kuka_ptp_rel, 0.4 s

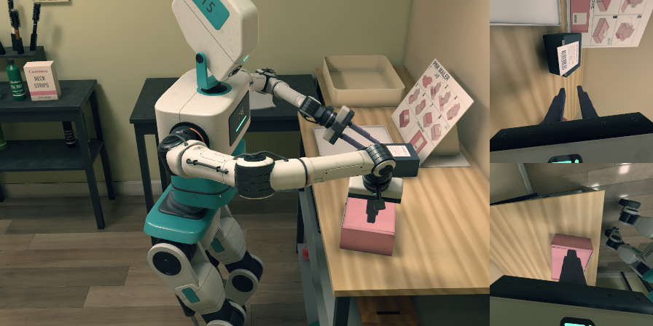R joints 107 35 -108 75 -56 73 -58, 554 -142 161, -1 38 -93, -100 -2 0, 0. L joints 6 71 -20 133 -163 51 -13, 527 309 125, 88 -7 -47, 47 26 84, 30. Torso joints 340. Base. Camera 563 -1318 1031, -25 82 -52, 96 28 -3

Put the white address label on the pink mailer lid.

L: PTP_REL {A1 -20.36, A2 -26.15, A3 25.08, A4 -0.19, A5 -0.39, A6 -4.79, A7 -33.52}
